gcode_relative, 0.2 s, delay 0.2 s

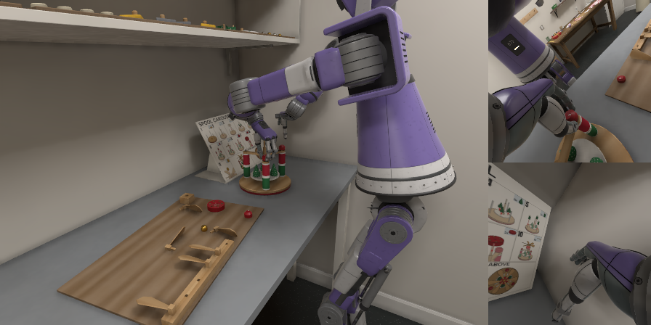R 490 -400 172, 27 -32 -91, 59 -69 42, 96, tips 15 -12 123, 21 106 124, 4 106 125, -13 107 122. L 378 -14 157, -2 -2 -100, 96 -28 -1, 21, tips 15 -29 124, 24 -65 125, 6 -66 126, -10 -43 55. Base. Camera -135 899 501, 53 -78 -33, -84 -54 -4

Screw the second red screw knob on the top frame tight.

T2 G91 G1 X0.3 Y0.4 Z-0.1 A0.0 B0.0 C13.3 S23.6
T2 M100 (thumb) 1.0 3.2 0.0
T2 M100 (index) 0.4 -3.0 0.0
T2 M100 (middle) 0.0 -2.9 0.0
